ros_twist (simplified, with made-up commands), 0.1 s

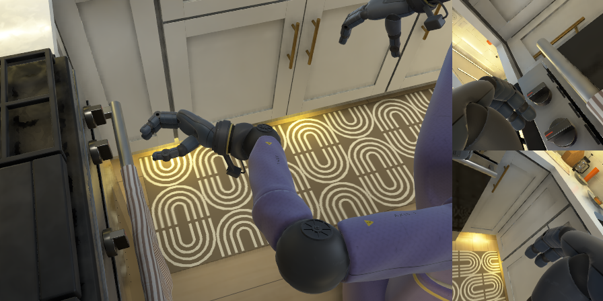R 461 -27 925, 0 0 -100, 100 0 0, 83, tips 17 -11 104, 26 92 107, 7 92 107. L 745 332 840, 59 81 -3, -81 58 -9, 40, tips 17 -13 105, 26 -68 106, 7 -68 106. Camera 397 704 1500, 27 -52 -81, -88 -47 0

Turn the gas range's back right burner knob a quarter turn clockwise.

right_twist: {linear: {x: 0.000, y: 0.000, z: 0.000}, angular: {x: 0.00, y: 0.00, z: 0.00}}
right_gripper: {position: 0.083}
right_thumb: {thumb_x: 0.000, thumb_y: 0.000, thumb_z: 0.000}
right_index: {index_x: 0.000, index_y: 0.000, index_z: 0.000}
right_middle: {middle_x: 0.000, middle_y: 0.000, middle_z: 0.000}
left_twist: {linear: {x: 0.091, y: 0.020, z: -0.022}, angular: {x: 0.65, y: -0.26, z: -0.19}}
left_gripper: {position: 0.040}
left_thumb: {thumb_x: 0.000, thumb_y: 0.000, thumb_z: 0.000}
left_index: {index_x: 0.000, index_y: 0.000, index_z: 0.000}
left_middle: {middle_x: 0.000, middle_y: 0.000, middle_z: 0.000}
